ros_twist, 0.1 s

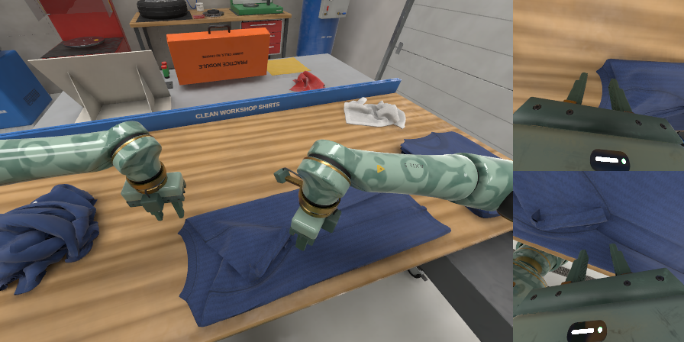R 378 -110 905, -2 -1 -100, 84 -54 -1, 40. L 438 212 901, 1 -1 -100, 14 -99 1, 40. Base. Head 0 46. Camera 163 0 1333, 70 0 -72, 0 -100 0

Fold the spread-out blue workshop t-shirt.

right_twist: {linear: {x: -0.111, y: 0.185, z: -0.019}, angular: {x: -0.02, y: -0.01, z: -0.61}}
right_gripper: {position: 0.040}
left_twist: {linear: {x: 0.028, y: -0.029, z: -0.020}, angular: {x: 0.00, y: 0.00, z: 0.11}}
left_gripper: {position: 0.040}
cmd_vel: {linear: {x: 0.000, y: 0.000}, angular: {z: 0.00}}
head: {pan: 0.00, tilt: 0.00}
